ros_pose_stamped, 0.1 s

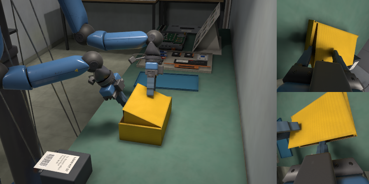R 423 -28 104, 43 26 -87, -14 -93 -34, 0. L 509 77 106, 2 -44 -90, 5 -90 44, 69. Base. Camera 670 -936 657, -18 86 -47, 98 20 -2
right_pose: {position: {x: 0.4227, y: -0.0277, z: 0.1044}, orientation: {x: -0.960, y: 0.104, z: -0.206, w: 0.155}}
right_gripper: {position: 0.0000}
left_pose: {position: {x: 0.5094, y: 0.0765, z: 0.1065}, orientation: {x: 0.974, y: 0.025, z: 0.005, w: 0.227}}
left_gripper: {position: 0.0693}
base: {forward: 0.0000, left: 0.0000, turn_left: 0.000}

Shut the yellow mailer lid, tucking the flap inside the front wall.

right_pose: {position: {x: 0.4030, y: -0.0390, z: 0.1176}, orientation: {x: -0.960, y: 0.105, z: -0.208, w: 0.155}}
left_pose: {position: {x: 0.5091, y: 0.0851, z: 0.1058}, orientation: {x: 0.979, y: 0.013, z: 0.002, w: 0.206}}
left_gripper: {position: 0.0692}
base: {forward: 0.0000, left: -0.0001, turn_left: 0.000}
